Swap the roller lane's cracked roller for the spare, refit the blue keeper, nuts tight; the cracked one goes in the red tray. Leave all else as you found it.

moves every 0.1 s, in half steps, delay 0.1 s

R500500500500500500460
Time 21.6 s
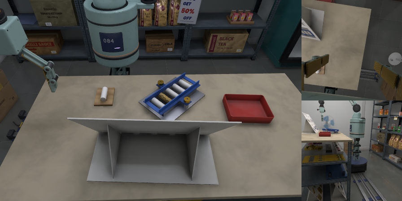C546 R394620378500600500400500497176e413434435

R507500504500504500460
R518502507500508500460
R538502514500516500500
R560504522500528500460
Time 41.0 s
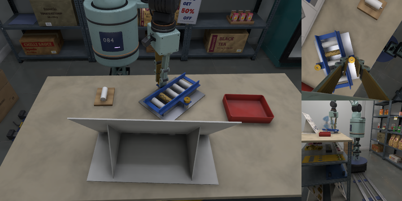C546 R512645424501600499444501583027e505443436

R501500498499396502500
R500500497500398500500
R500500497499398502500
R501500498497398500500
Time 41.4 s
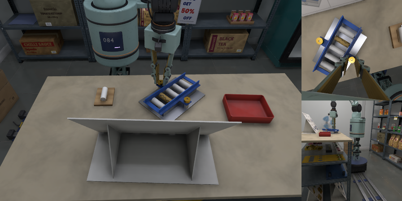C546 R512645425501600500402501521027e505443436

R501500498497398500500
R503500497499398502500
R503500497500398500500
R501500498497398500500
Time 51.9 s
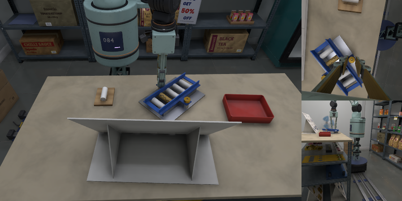C546 R512644424501600499495501600028e505442436

R500500500499414502500
R500500500499398502500
R500500500499396502493
R501500498500396500504
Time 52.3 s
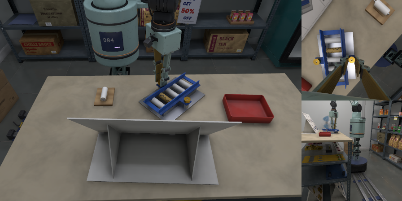C546 R512644424501600499431501572027e505442436

R501500498499398502500
R501500498499398502500
R501500498497398500500
R501500498499398502500
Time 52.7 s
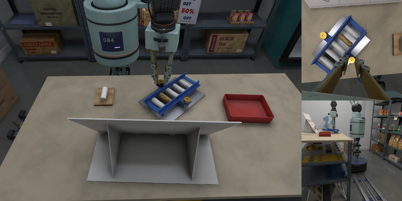C546 R512644425501600500400501503027e505442436

R501500498499398502500
R501500498497398500500
R501500498497396500500
R503500497497396500500
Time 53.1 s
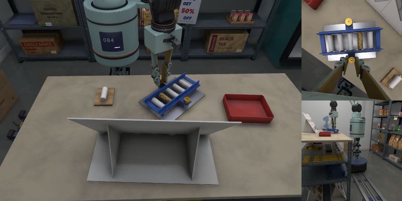C546 R512644424501600499427500432027e505442436

R503500497500398503500
R503500500499398502500
R503500500498398499500
R503500500498398499500
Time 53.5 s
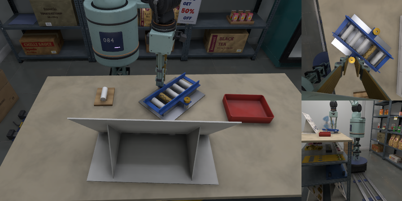C546 R512644424501600499496499400027e505442436

R503500500499398502500
R503500500499396502500
R503500500500404500500
R503500500500440500500
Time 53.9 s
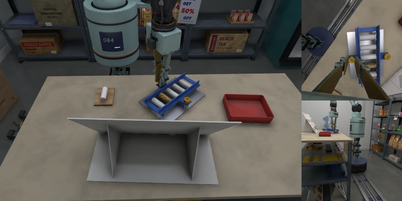C546 R512644424500600499566499425027e505442436

hold
hold
R500500500500500500500
hold
